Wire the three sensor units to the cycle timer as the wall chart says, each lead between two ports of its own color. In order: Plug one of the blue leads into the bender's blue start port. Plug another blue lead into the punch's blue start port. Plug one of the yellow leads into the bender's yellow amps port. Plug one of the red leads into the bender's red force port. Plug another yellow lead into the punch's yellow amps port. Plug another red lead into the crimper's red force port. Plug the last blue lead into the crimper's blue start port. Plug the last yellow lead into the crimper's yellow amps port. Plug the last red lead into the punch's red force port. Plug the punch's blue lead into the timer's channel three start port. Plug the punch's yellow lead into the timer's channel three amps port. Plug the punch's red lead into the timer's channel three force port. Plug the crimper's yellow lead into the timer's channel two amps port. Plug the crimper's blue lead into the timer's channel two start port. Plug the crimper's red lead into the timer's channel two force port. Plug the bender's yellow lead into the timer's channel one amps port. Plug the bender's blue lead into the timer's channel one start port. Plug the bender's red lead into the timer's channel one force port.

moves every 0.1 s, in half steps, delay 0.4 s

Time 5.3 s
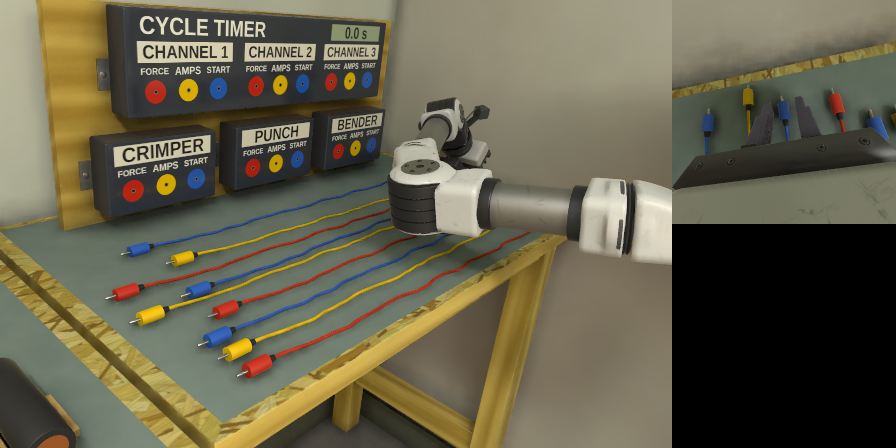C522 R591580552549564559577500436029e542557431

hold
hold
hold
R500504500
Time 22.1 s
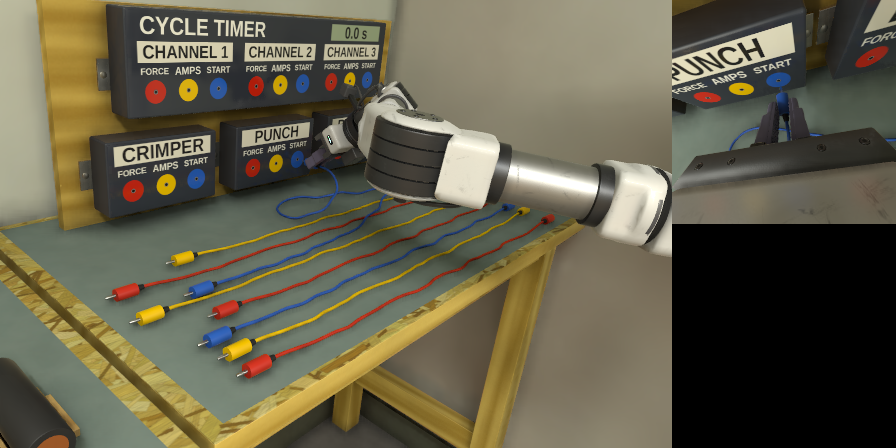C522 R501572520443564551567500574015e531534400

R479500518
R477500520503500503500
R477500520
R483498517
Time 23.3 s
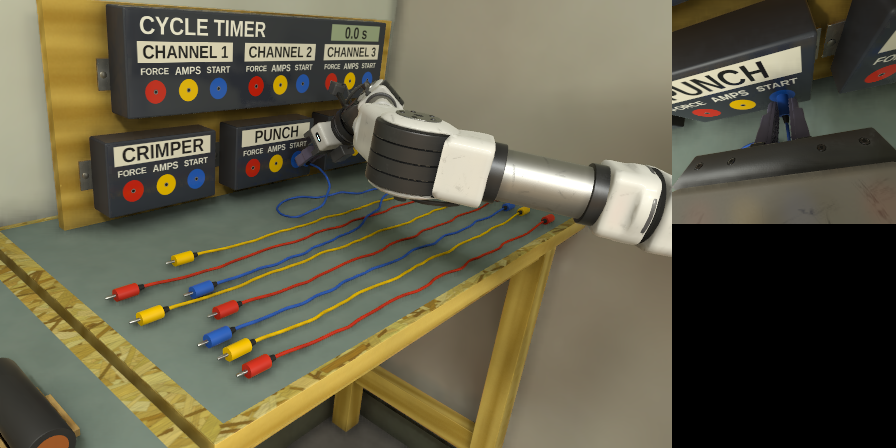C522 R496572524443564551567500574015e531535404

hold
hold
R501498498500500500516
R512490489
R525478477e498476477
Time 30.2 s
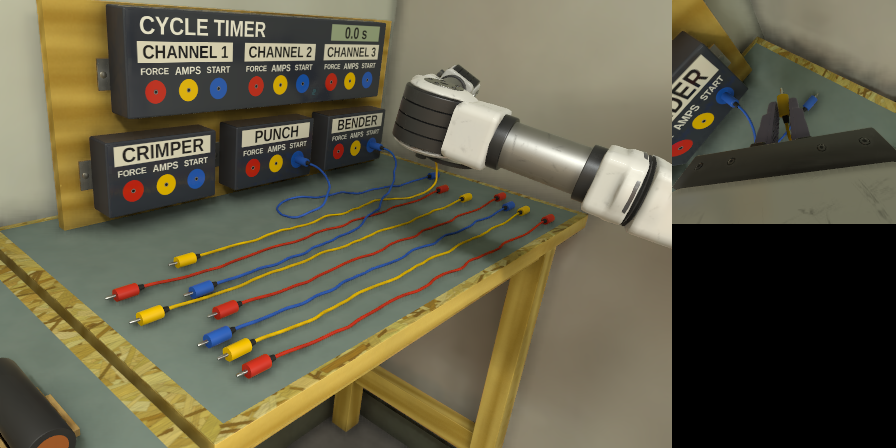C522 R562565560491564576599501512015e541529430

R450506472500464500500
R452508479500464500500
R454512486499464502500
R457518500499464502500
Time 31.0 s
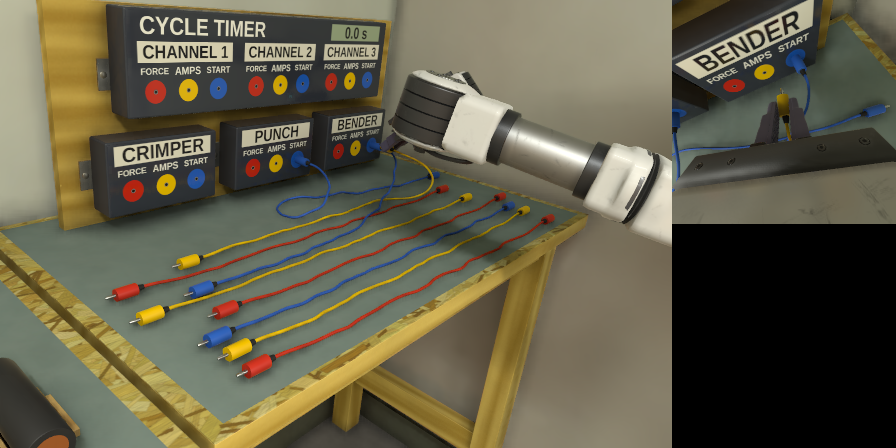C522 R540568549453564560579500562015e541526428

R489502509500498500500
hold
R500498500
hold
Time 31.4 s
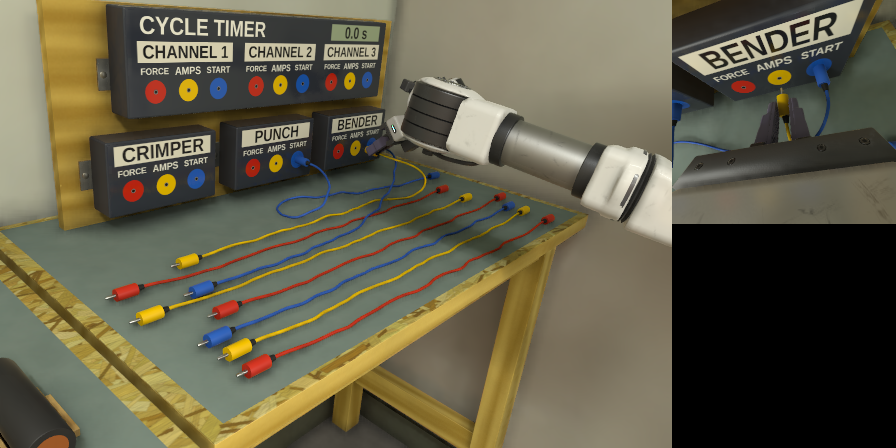C522 R533571554443564551567501574015e545529436

hold
R496502505e503492503
R493506508e503496503
R493504508
R492504506
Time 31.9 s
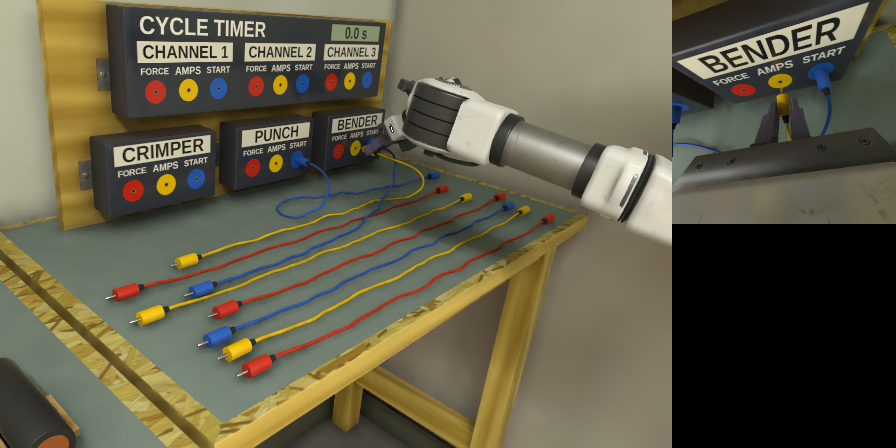C522 R532571554443564551567500574015e545529437

R489502509
R488500511
R484500515
R480500520
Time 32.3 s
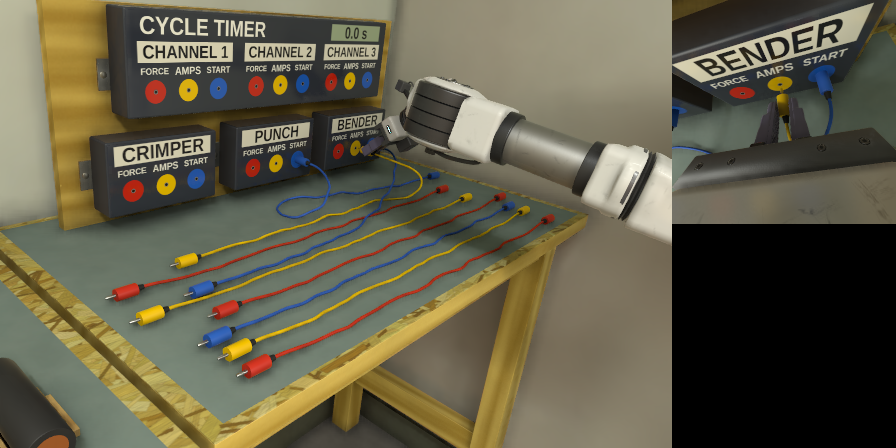C522 R531572556443564551567500574015e546529438

R479498521503500503500
R477498520
R481500515
R482500514
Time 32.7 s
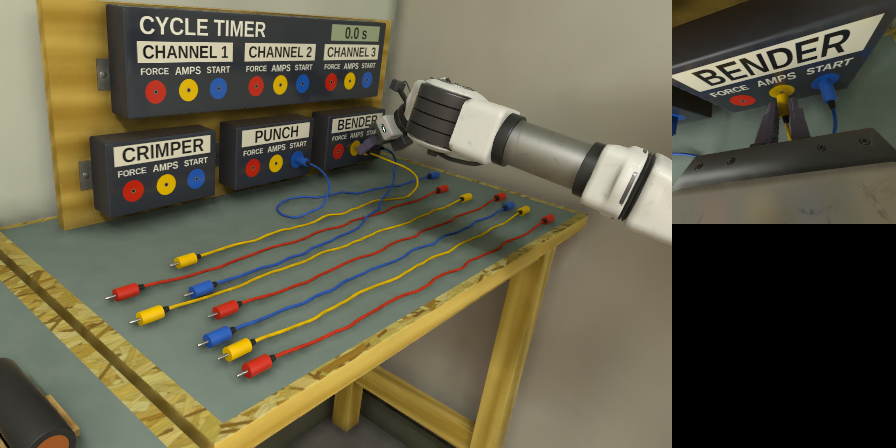C522 R528572558443564551567500575015e547530439

R492500506
R500500500502502501500
R501500498
hold
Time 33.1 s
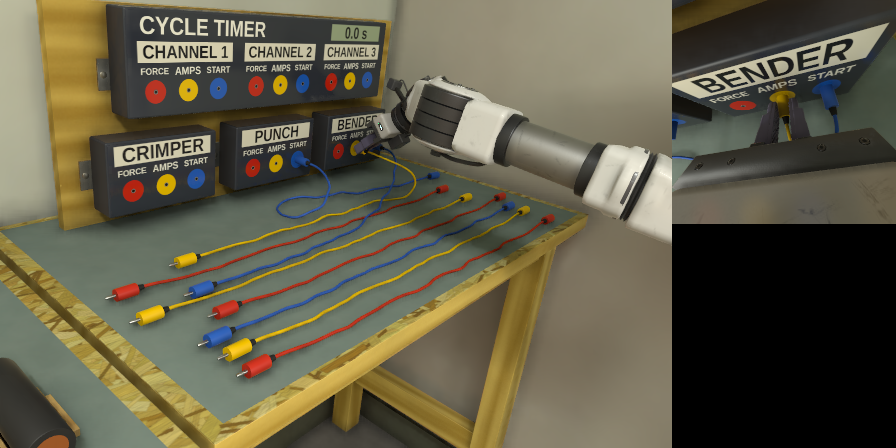C522 R527572559443565550566501575016e548530441

hold
R500500500500500500511
hold
hold
hold
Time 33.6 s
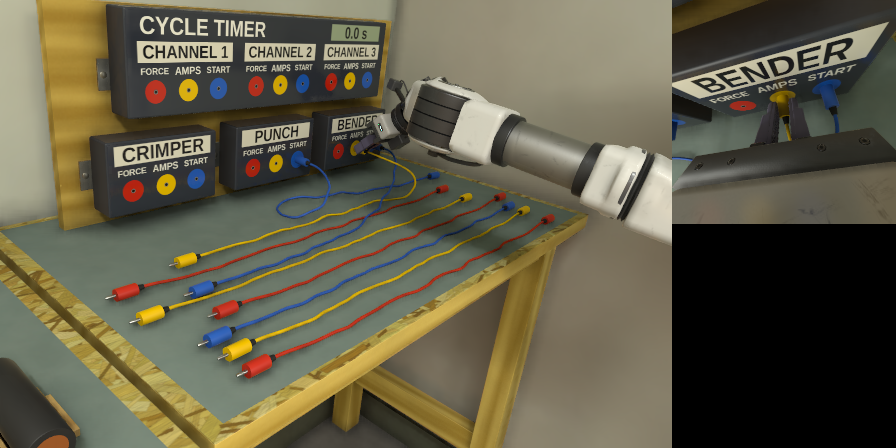C522 R527572559443564551567500574015e547530440

R504498498500500500516
R516488488
R530476475500502500500
R545470467501510498500
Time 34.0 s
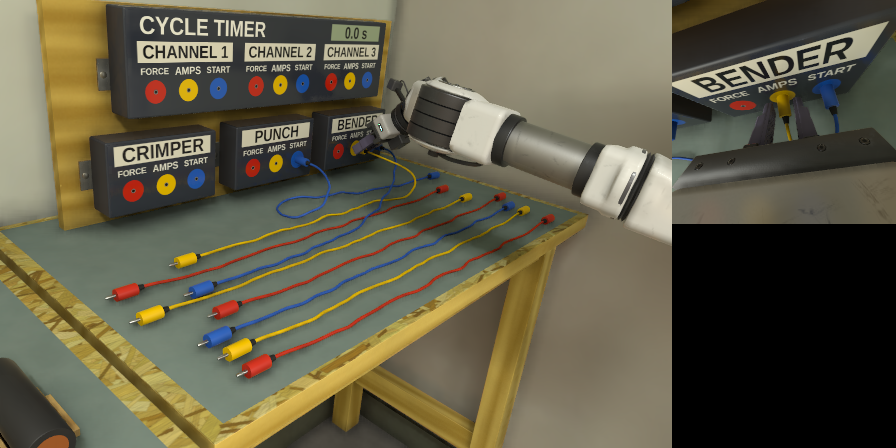C522 R527572559443564551567500575026e548530440

R552470465501518498500
R551478475500526500500
R547488486500534500500
R542496492498538499500
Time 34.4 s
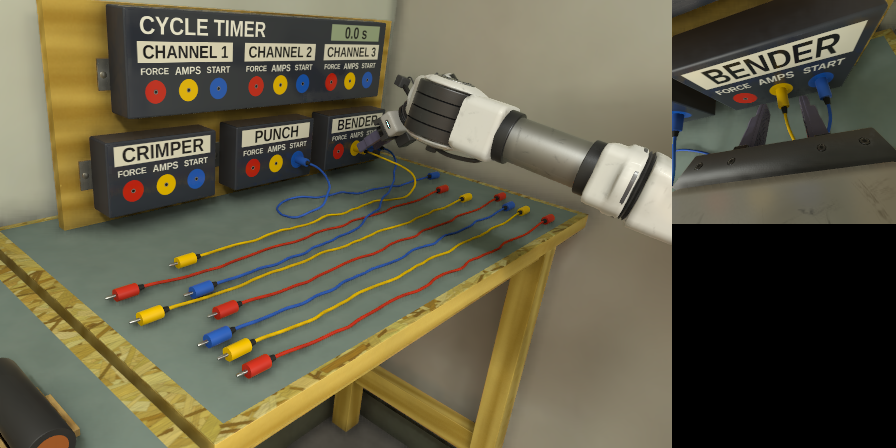C522 R532569555443564552568500573042e546528438

R537498495498538499500
R535498496501536498500
R535500496501536498500
R535500496498538499500
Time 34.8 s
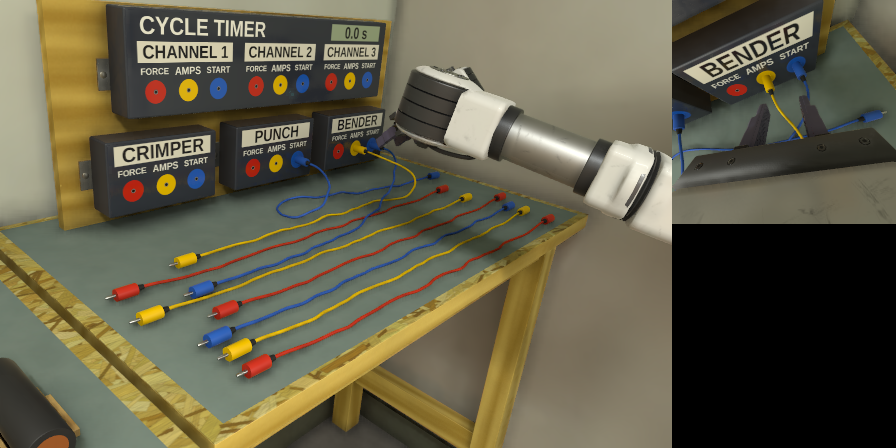C522 R543565550456564563582500557042e542525429

R535500496498538499500
R537502495498538499500
R535502493500538500500
R534502495500536500500
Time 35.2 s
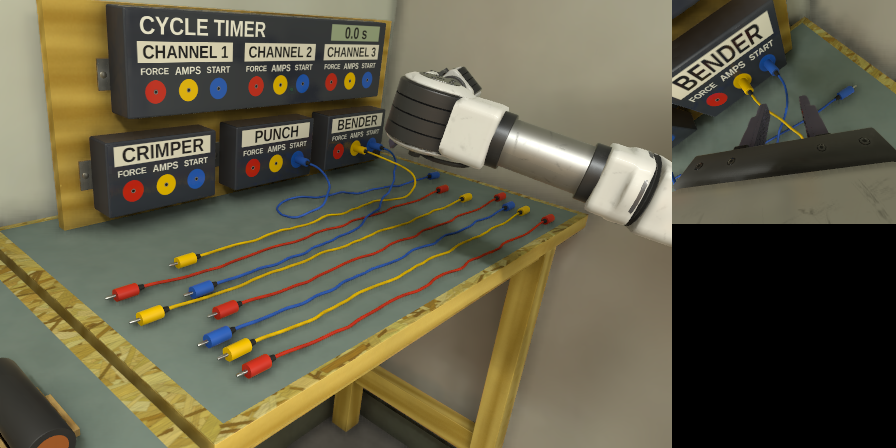C522 R550565549475564573594500533042e538526422

R534504495498536499500
R532504494498538499500
R532506491501538498500
R531510492501538498500
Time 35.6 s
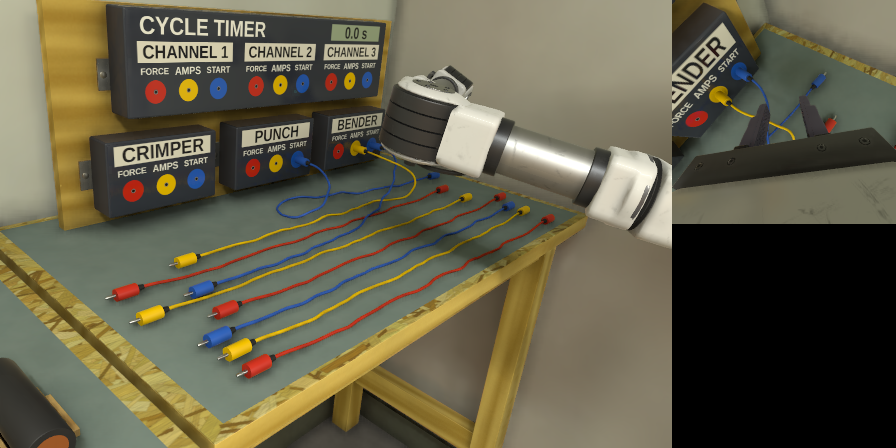C522 R558565548496564576600501505042e536528417

R529512494500538500500
R528516492500538500500
R526520491500536500500
R522524490500536500500
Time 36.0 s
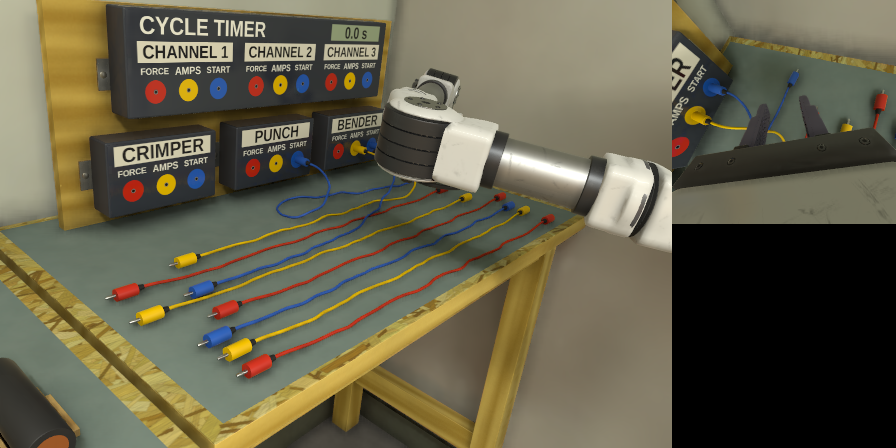C522 R565566546517564575598500478042e535533415

R519526490500538500500
R517528493500534500500
R514528493500528500500
R507522495
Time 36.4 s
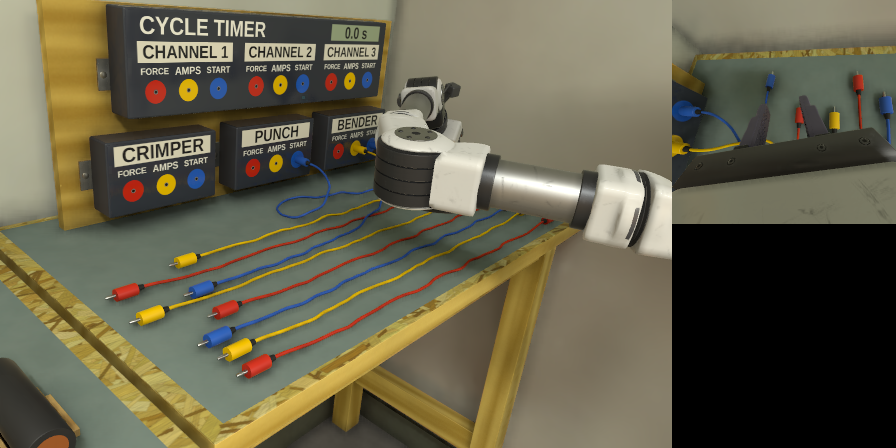C522 R570569545537564567588500452042e535542417

R503512500500504500500
hold
R500502500
hold
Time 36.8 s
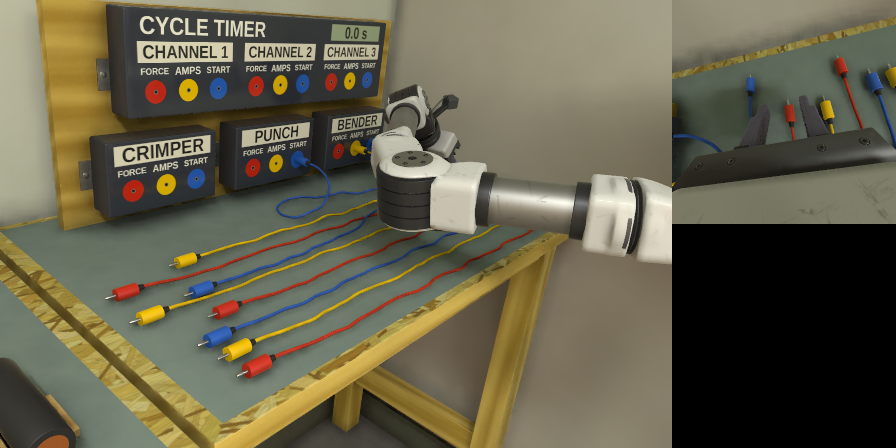C522 R573575543551564557575500434042e537551421

hold
R501516498499500502486
R504530498499502502500
R503536500
R500536500
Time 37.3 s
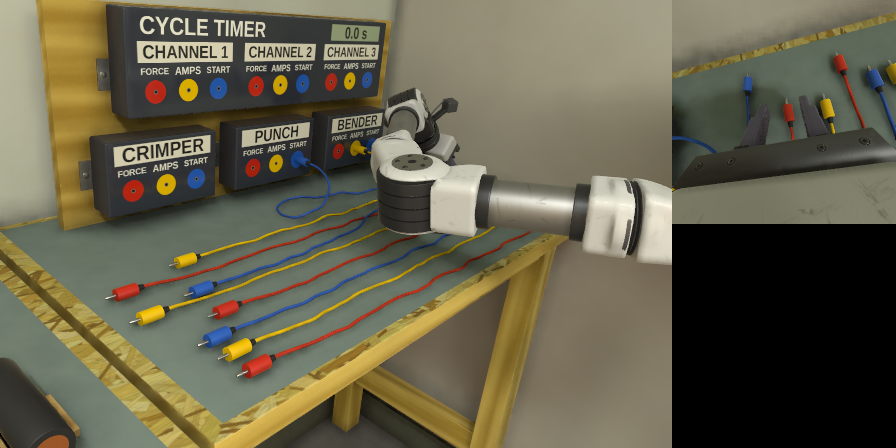C522 R574576543551564557574500433042e537552421

R501532498
R501524498
R500512500
hold
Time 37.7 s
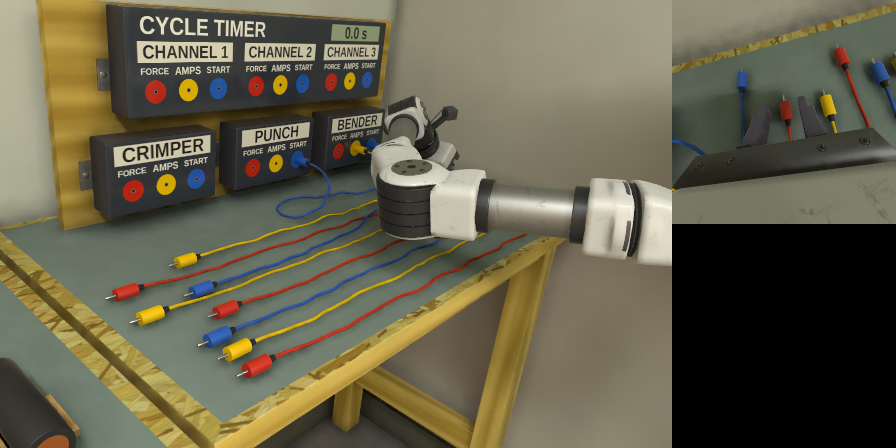C522 R574581543552565556574500433031e537554421

R500502500
R500502500500500500472
hold
hold
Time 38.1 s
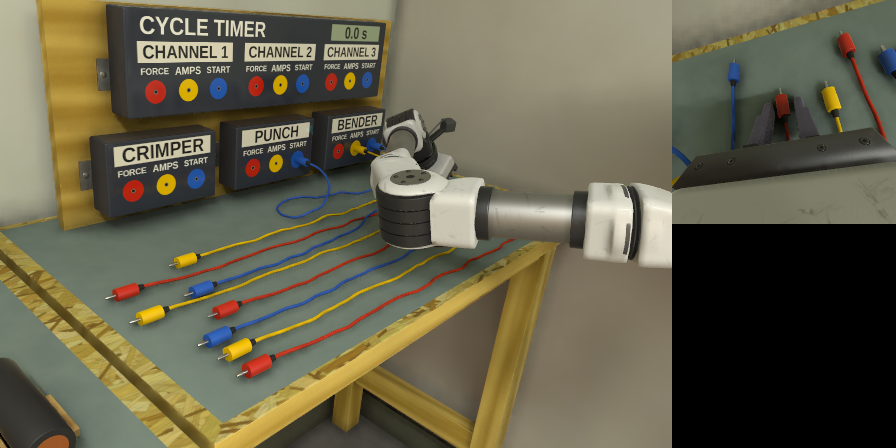C522 R574586543552564557574500433028e537557421

hold
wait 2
R501498498
R500478500499496502500
R495454503500488500500
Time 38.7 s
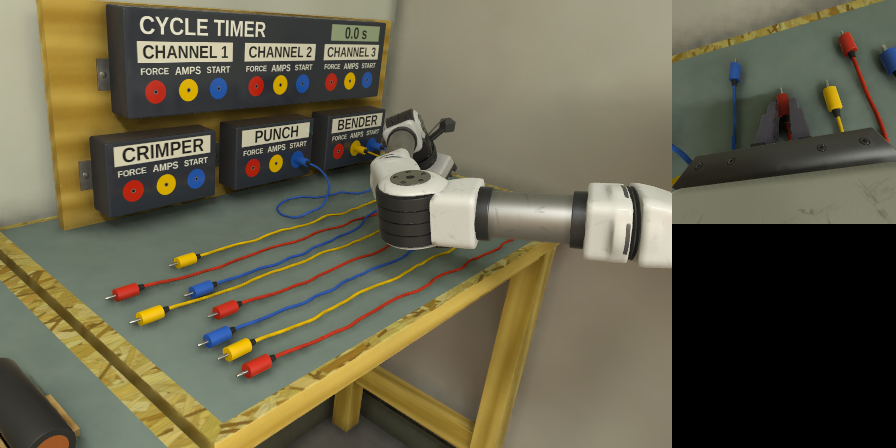C522 R574586543551564557574500433015e537557420

R486442504500476500500
R480444504500466500500
R478450504500462500500
R475454505502462501500
R469460502502460501500
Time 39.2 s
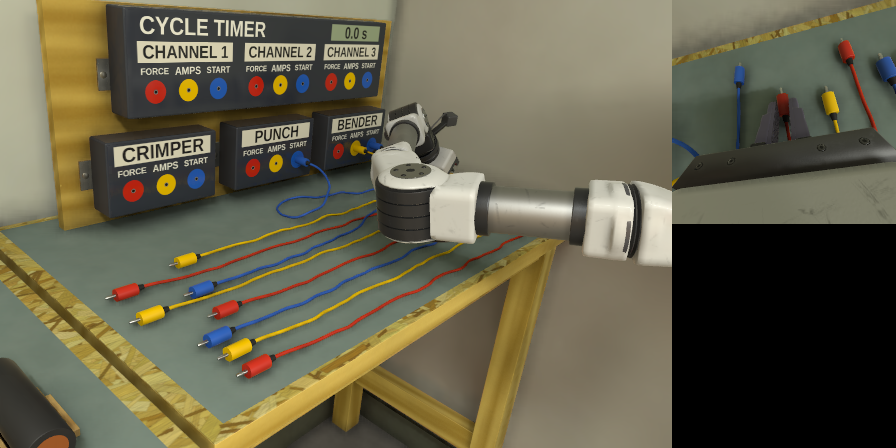C522 R574581543549565558577500436015e537554420

R466470499500460500500
R460478497501460498500
R454484495500460500500
R453488493500462500500
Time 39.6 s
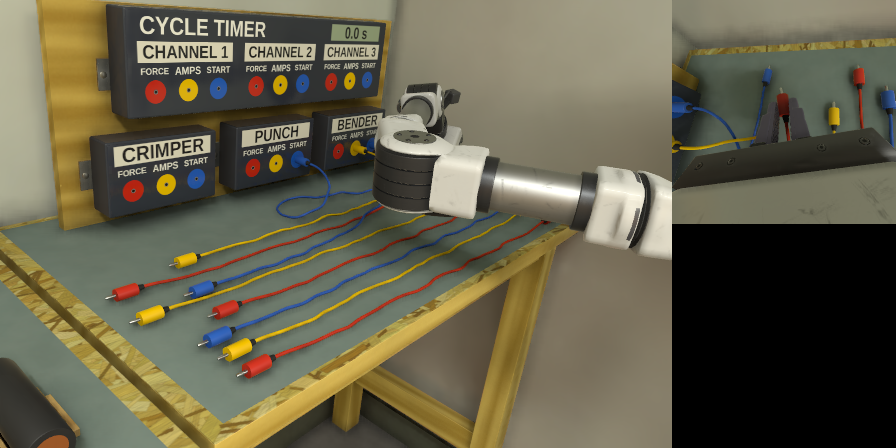C522 R569570544532565569591500458015e534542415

R450492491500460500500
R448498489502460501500
R445502489502460501500
R444504488500460500500
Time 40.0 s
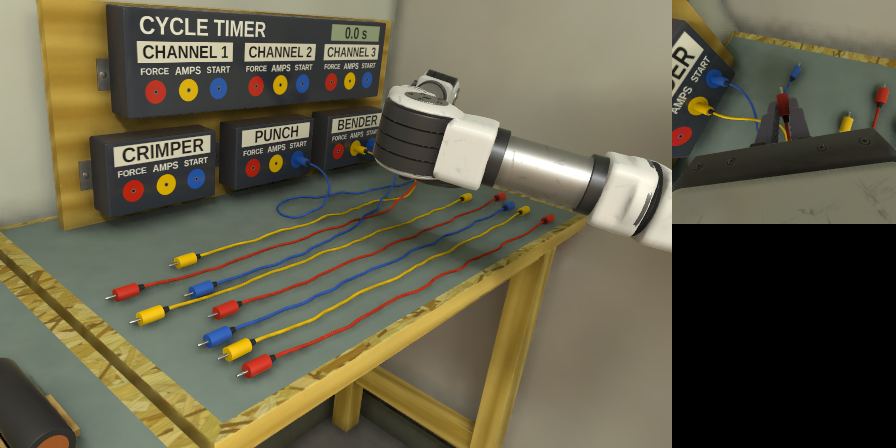C522 R561565543510565576599500486015e534530412

R444504485500460500500e505486504
R445504487500462500500
R447506488499462502500
R447508491499460502500
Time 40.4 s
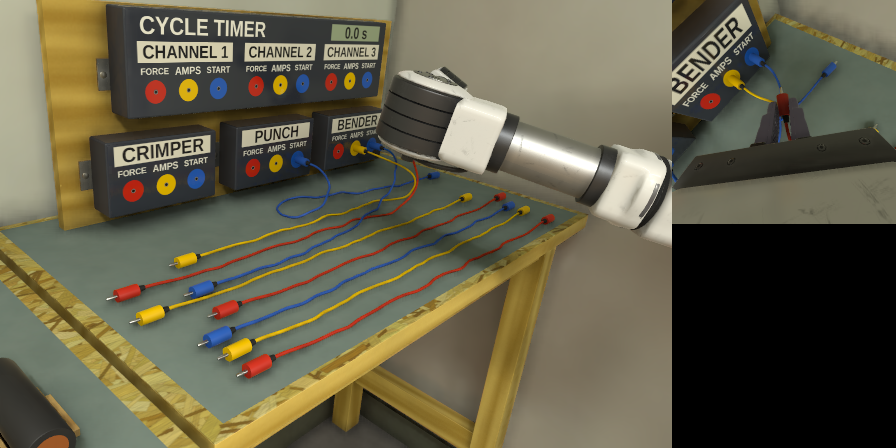C522 R550565541488564576599501516015e534525410

R450512496500460500500
R455518506502460501500
R458522514500462503500
R463518521499470502500
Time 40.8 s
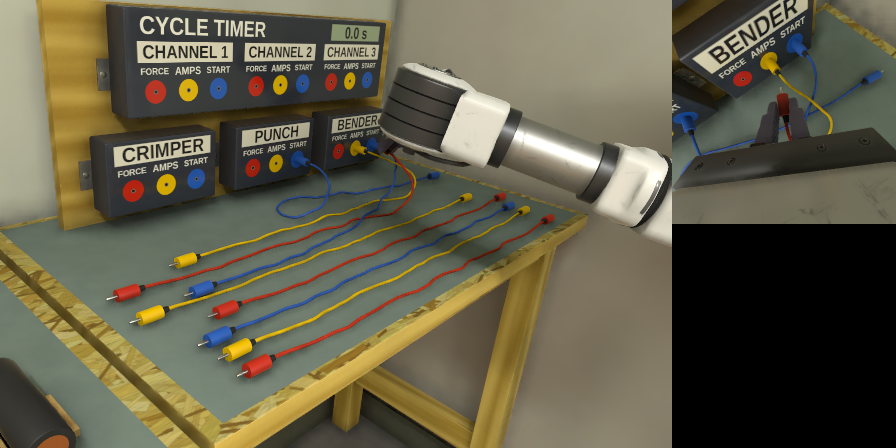C522 R538566539467564569590500543015e535523411

R467514522500480500500
R478506516500490500500
R489502509
R496500505
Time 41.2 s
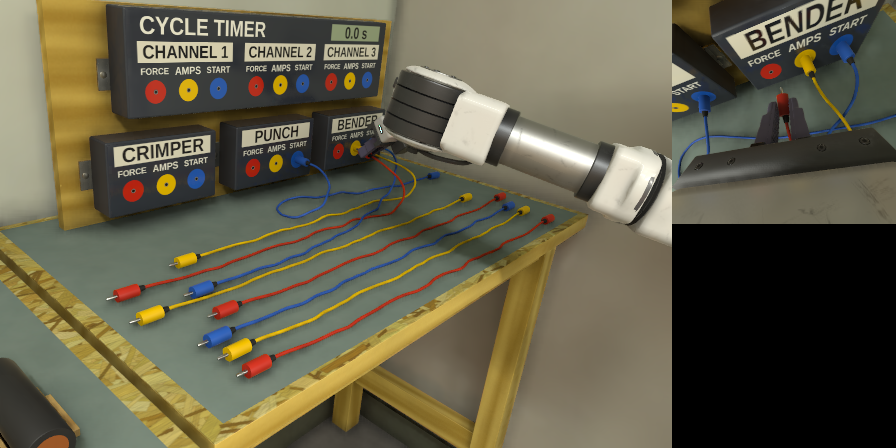C522 R528569540448564556574501568015e537524420

hold
hold
R496504502
R492506506
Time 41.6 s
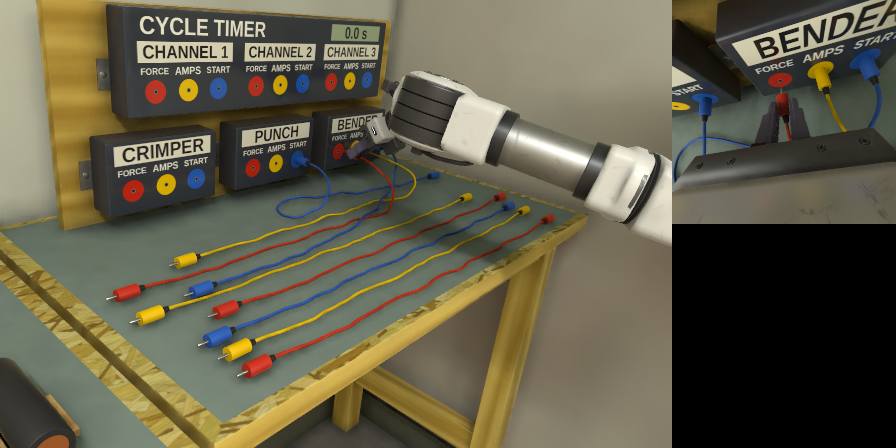C522 R523571543443564551567501574015e540526425

R491506508
R492504509
R491502508
R488500511
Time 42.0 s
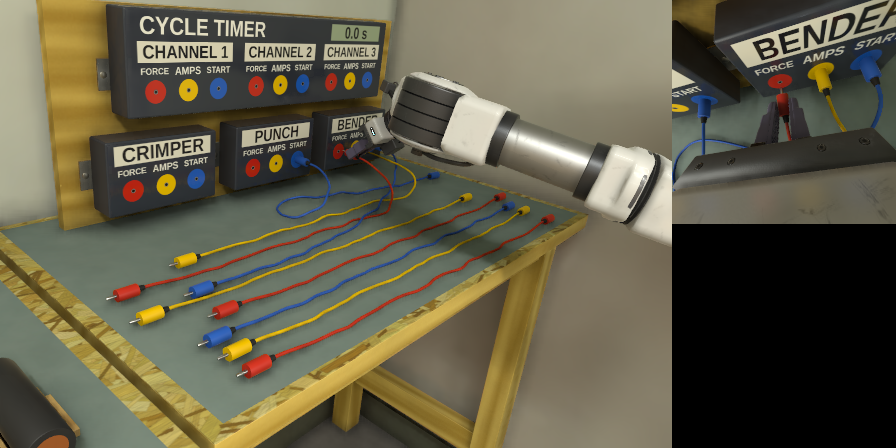C522 R522572544443564551567501574015e540527426

R483500514502500501500
R480498520
R479498521
R476498521505500504500
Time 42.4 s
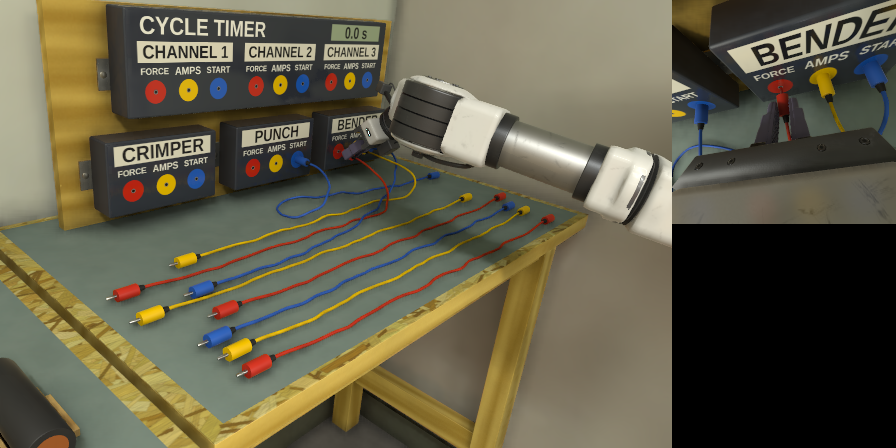C522 R520573546443565551567501574015e540528427

R480502517
R482502514505502504500e502498504
R492502506503502503500
R501504498502502501500
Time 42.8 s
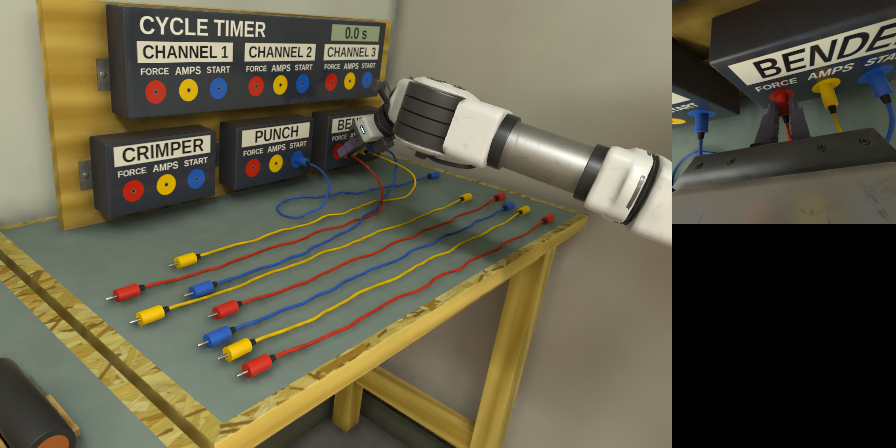C522 R517572548443565550567501575016e541529429

hold
R503504500
hold
hold
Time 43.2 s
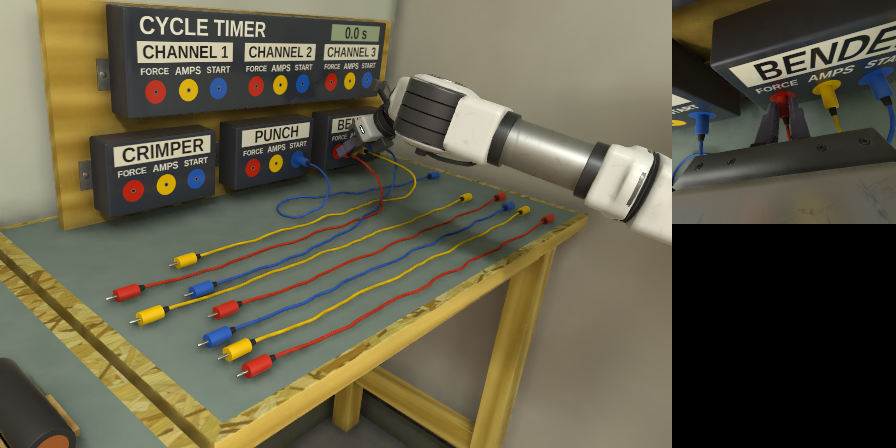C522 R517572548443564551567501574015e541528430

R501504498498500499511
hold
hold
hold
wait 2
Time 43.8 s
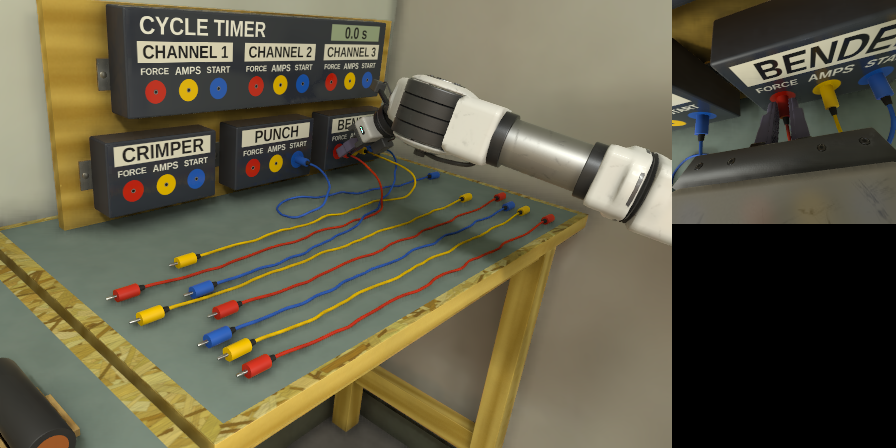C522 R517572548442564551567501574015e541528429

R509492492501500498516
R524480481
R530468457500496500500
R528462429500490500500
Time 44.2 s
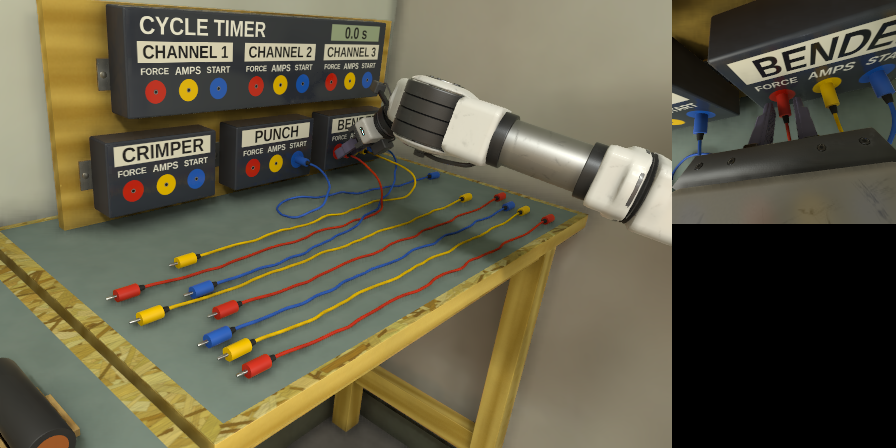C522 R517573548443564551567501574026e541528429

R505470409500482500500
R473486397498474499500
R450498393498468499500
R445500390500466500500e487482436
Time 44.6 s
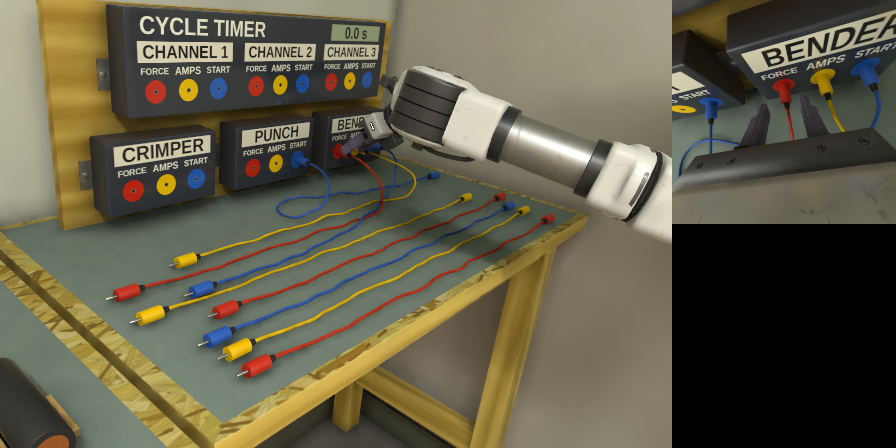C522 R522568541442564550566501576042e540525425

R446500392500466500500e490482435
R446500392500466500500e491486434
R446500392498466499500e493490435
R447500390498468499500e496490435
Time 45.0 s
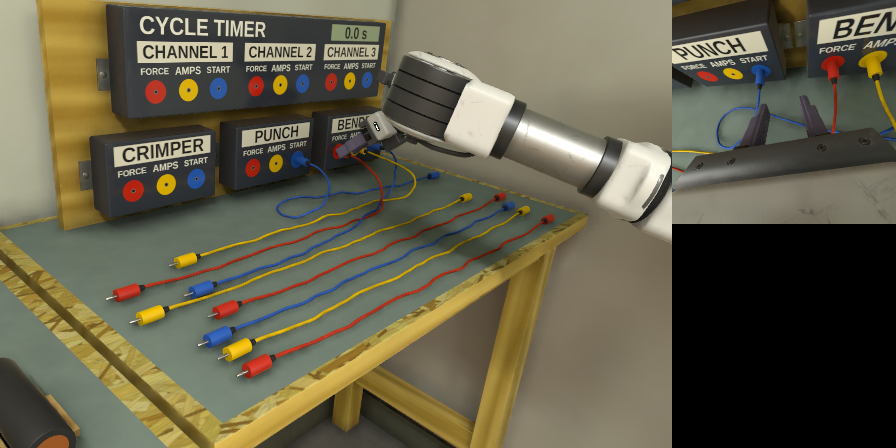C522 R516565519433564538550500587042e536520411

R447500390500468500500e499490435
R447500390500466500500
R448500393500466500500
R448500393500468500500
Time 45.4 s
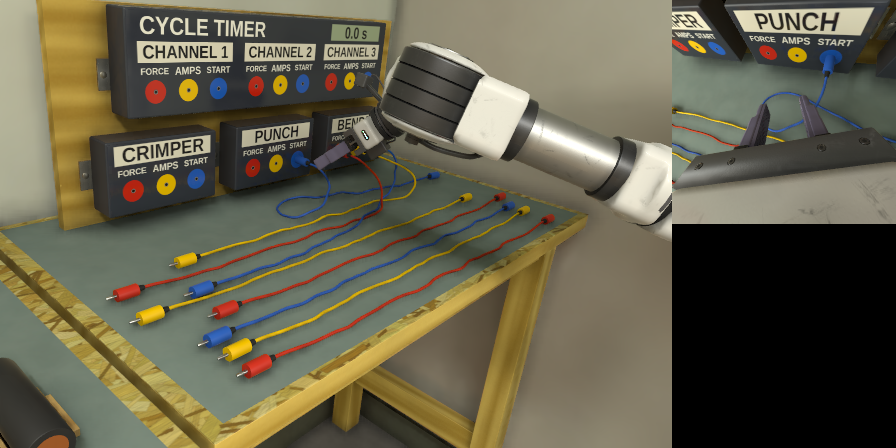C522 R505565496426564521527500596042e534517397

R450500393500468500500
R452498391500468500500
R452498391498468499500
R450500393498466499500
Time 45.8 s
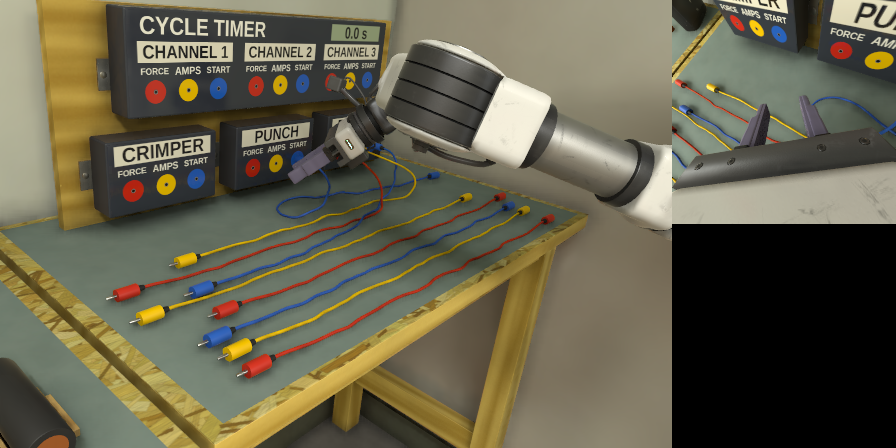C522 R494565472423564503503500600042e534515383

R450500393499466502500
R452500391499468502500
R454502391500468500500
R453504393500468500500
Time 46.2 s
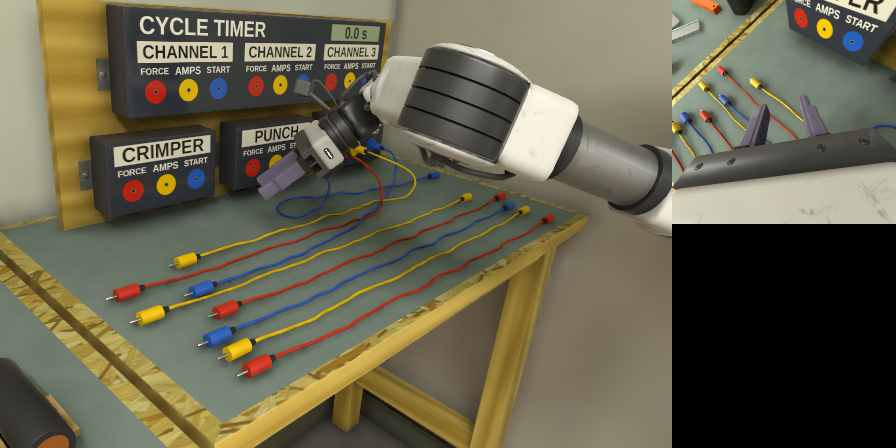C522 R483565449425565485480500598042e536515371

R453510393500468500500
R456516392499466502500
R461526396499466502500e506510478
R465540406500468500500
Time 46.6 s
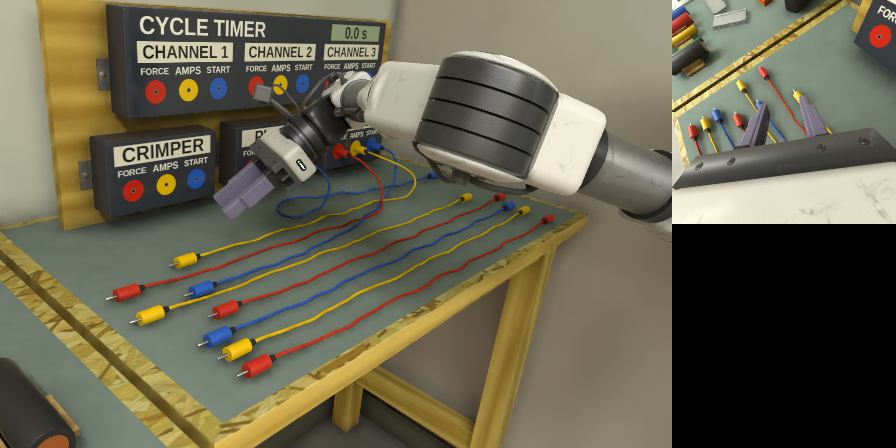C522 R473565425431565467456500590042e538515361

R473544421500474500500
R482540444500482500500
R491528468499490502500
R498518487
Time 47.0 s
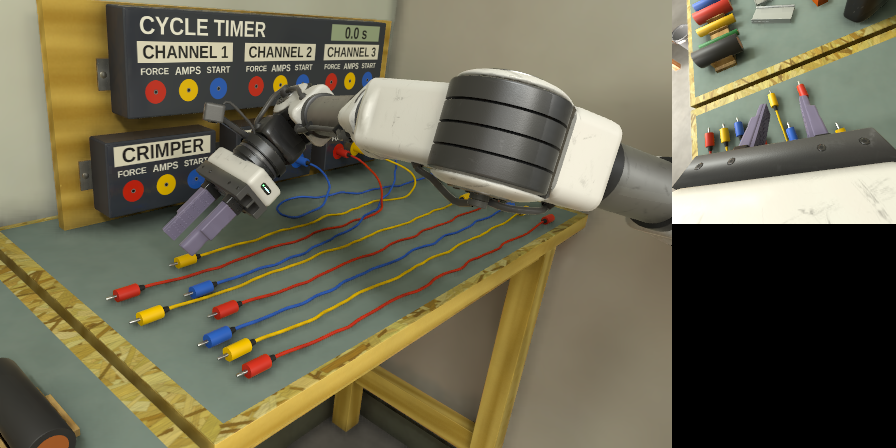C522 R463570403441564451436500577042e540517354

R498508499500498500500
hold
hold
R502500501
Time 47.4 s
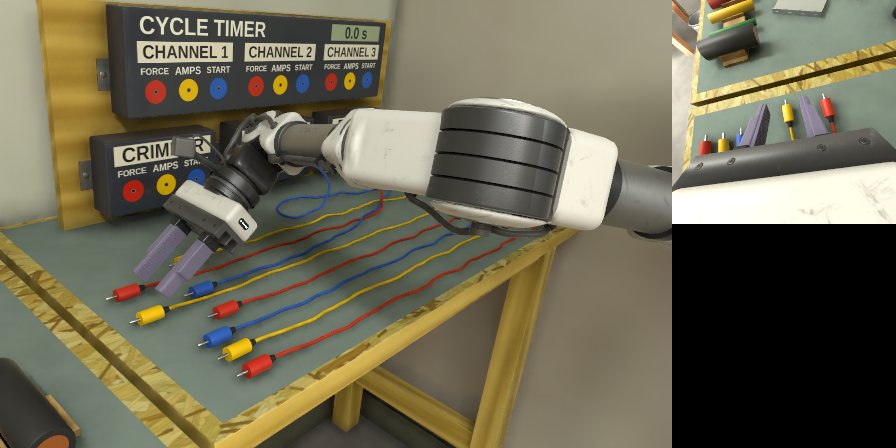C522 R460577392448564444427500568042e539522352

hold
R500508500500500500486
R500520500
R502530501
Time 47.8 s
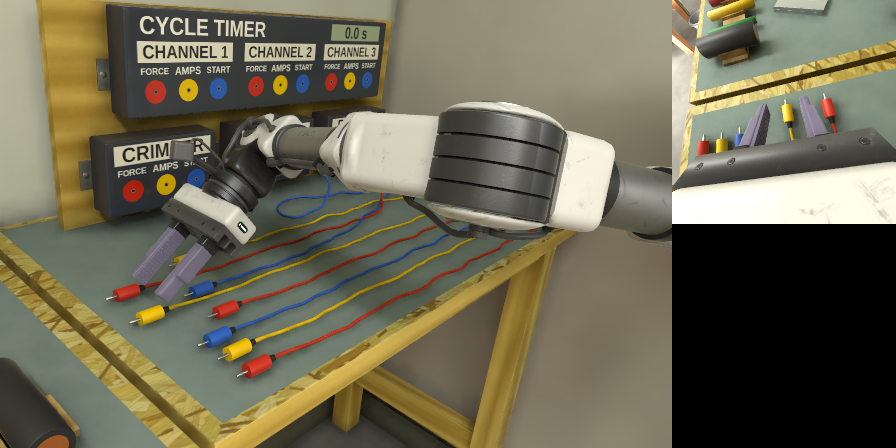C522 R460578392448564444426500568042e539523352

R502532501500498500500
R502530501
R500524500
R500518500
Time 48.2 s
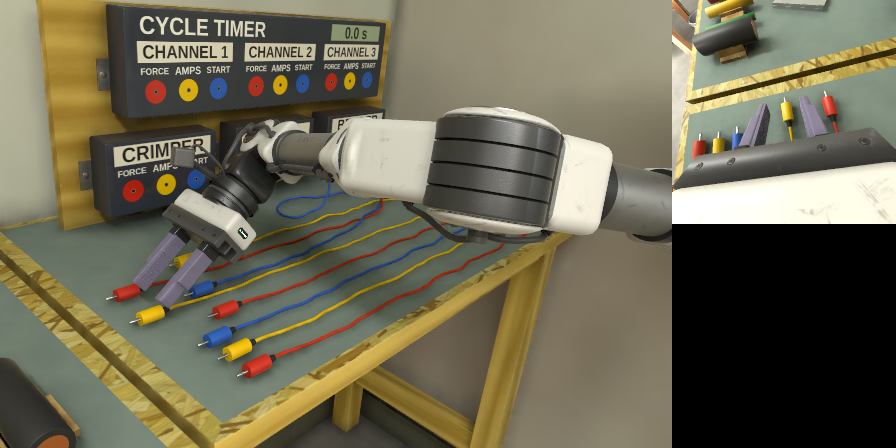C522 R460581392448564444426500568042e539524352

hold
hold
R500502500498500499472
hold
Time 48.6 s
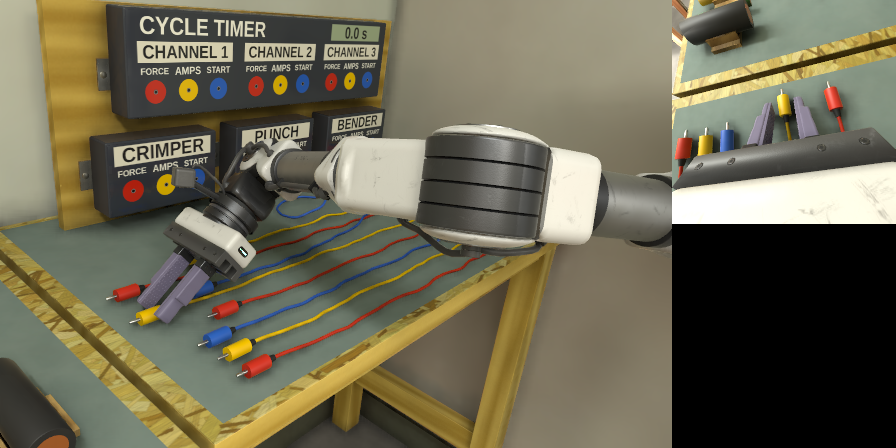C522 R460587393449564443426500567028e538527353

hold
hold
R501502498500500500500
hold
R501498498
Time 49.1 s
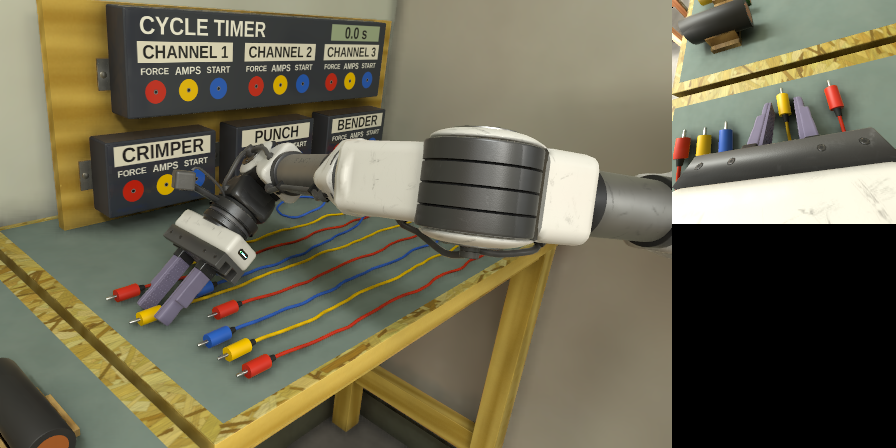C522 R460587393449564443426500567028e538528353

R502478501501502498500
R501454508500506500500
R505432528500518500500
R508422549500528500500
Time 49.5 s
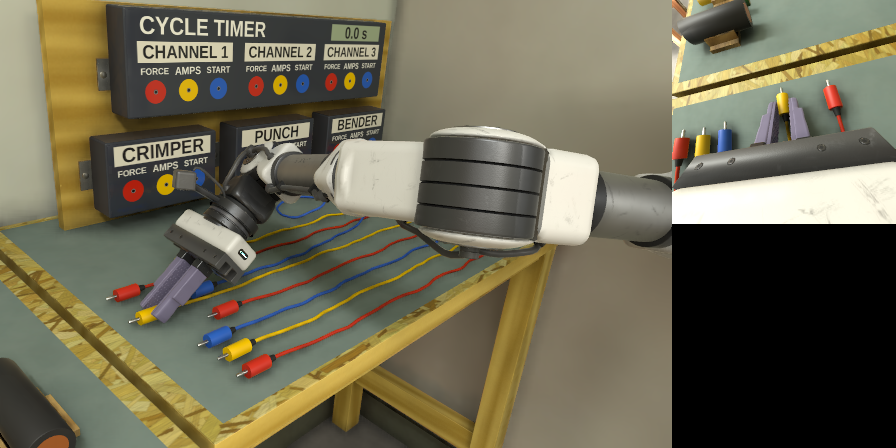C522 R460587393448564443426500567015e538528353

R514430566501534498500
R519444575500536500500
R525462583500538500500
R530476590500538500500
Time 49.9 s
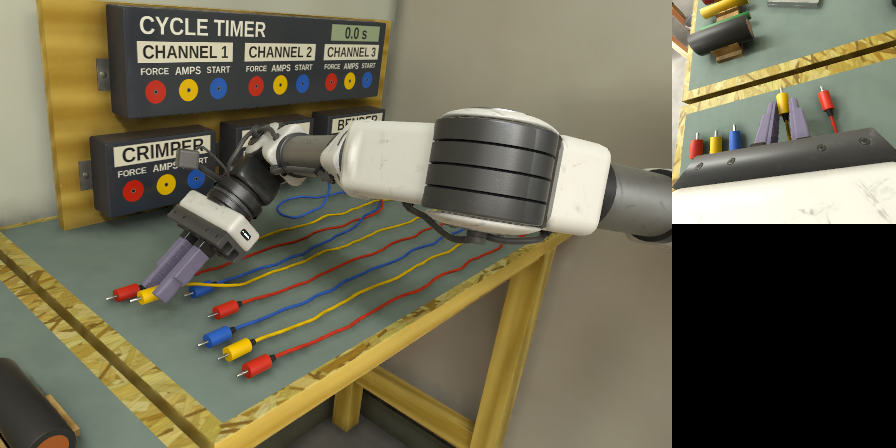C522 R460578395445564447430500572015e539523352

R533488596501538498500
R535494600501536498500
R537500604500536500500
R538504605500538500500
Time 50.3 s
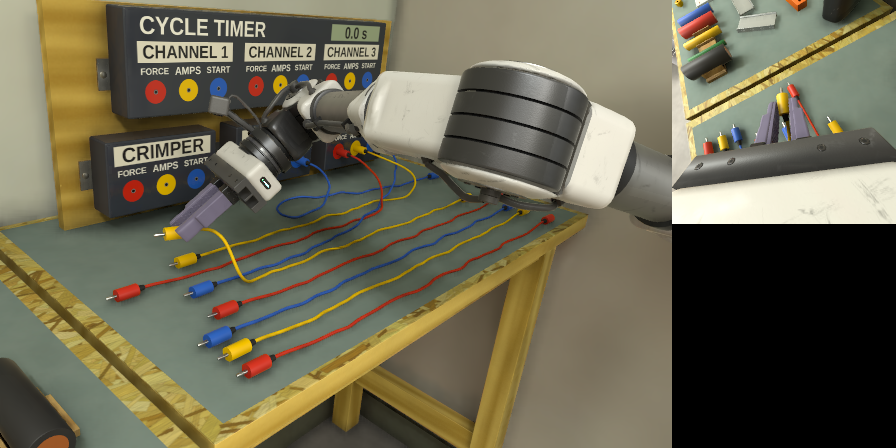C522 R465566411433564463452500588015e541515352

R540504606500538500500
R541504605501538498500e489500533
R541506605501538498500
R541504605500538500500
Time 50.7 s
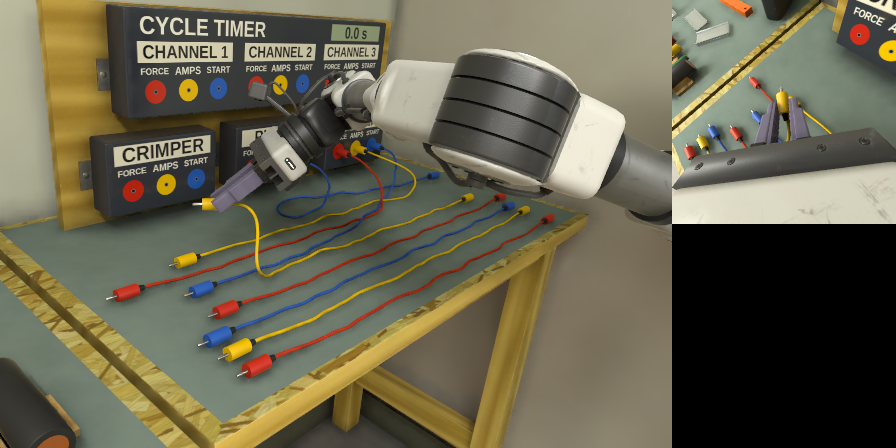C522 R472564432425564483477500597015e540514357

R541504605500538500500
R542504603500538500500
R542504603501538498500e490508542
R544504602501538498500e492506543
